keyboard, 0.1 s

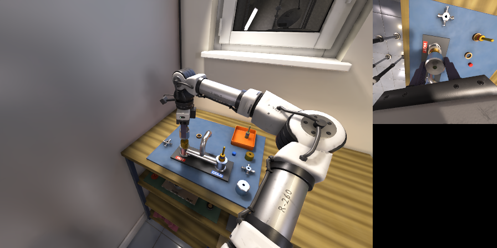R -8 372 474, 0 100 0, 10 0 99, 44. Base. Camera 527, 0 58 82, 100 0 0

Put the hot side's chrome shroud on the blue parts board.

> a1 r8 w6 x10
